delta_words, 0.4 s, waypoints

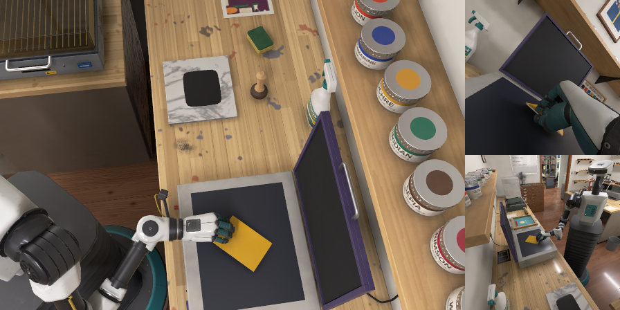R 26 1306 362, 72 69 3, 69 -72 4, 3, tips 16 31 125, 22 48 125, 3 51 124, -12 48 121, -27 48 109. Camera 1439, 3 91 41, 100 -3 0

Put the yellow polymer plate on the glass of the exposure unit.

R right 2 down 3 tipleft 2 open 2t500497500i500502500m499502500r500503500l500502500
